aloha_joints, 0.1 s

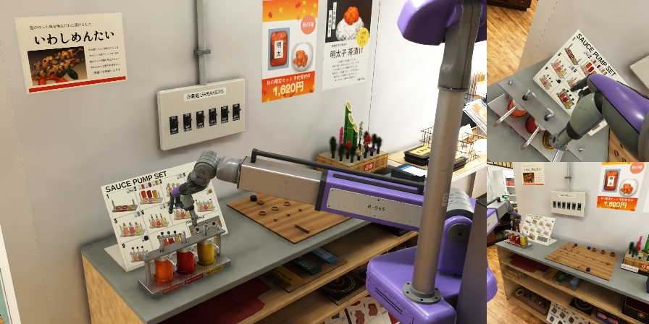R joints -54 98 203 -19 -65 32, 541 612 218, 0 0 -100, 90 43 0, 64, tips 15 -9 122, 16 103 118, 6 36 87, -8 32 78, -18 32 70. Torso joints 630. Base. Camera -790 948 925, 86 -35 -36, -38 -92 0
[-0.945, 1.703, 0.203, -0.326, -1.139, 0.553, 0.69, 0.015, -0.009, 0.122, 0.016, 0.103, 0.118, 0.006, 0.036, 0.087, -0.008, 0.032, 0.078, -0.018, 0.032, 0.070, 0.630, 0.000, 0.000, 0.000]

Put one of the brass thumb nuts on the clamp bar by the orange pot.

[-0.917, 1.712, 0.199, -0.203, -1.097, 0.335, 0.69, 0.015, -0.009, 0.122, 0.016, 0.104, 0.118, 0.006, 0.036, 0.087, -0.008, 0.031, 0.077, -0.017, 0.033, 0.071, 0.630, 0.000, 0.000, 0.000]
